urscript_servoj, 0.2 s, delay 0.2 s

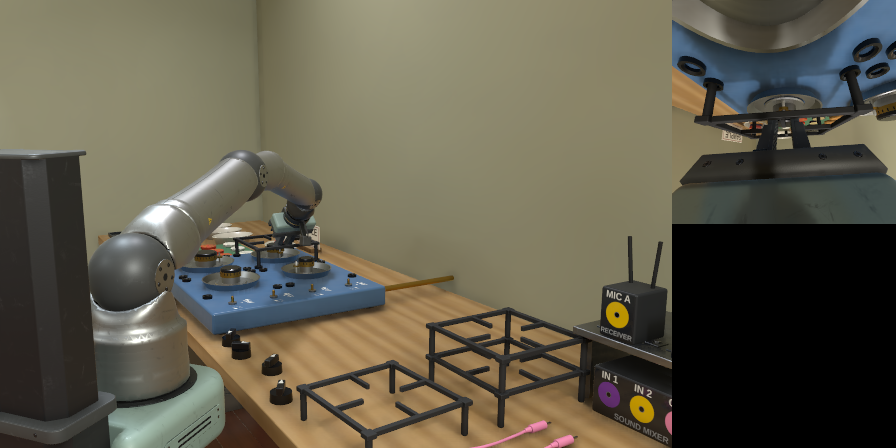R joints -5 69 -2 40 48 46 108, 863 186 956, 47 56 -69, -77 63 -1, 17. Torso joints 536. Base. Camera -657 -598 1307, 91 38 -17, 38 -93 -1
servoj([-0.0958, 1.2000, -0.0306, 0.6938, 0.8422, 0.7974, 1.8778])
rq_move(214)
set_torso([0.536])
set_base([0.000, 0.000, 0.0000])

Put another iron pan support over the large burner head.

servoj([-0.0685, 1.0320, -0.0589, 0.8788, 0.8071, 0.8435, 1.8723])
set_base([0.000, 0.000, 0.0002])
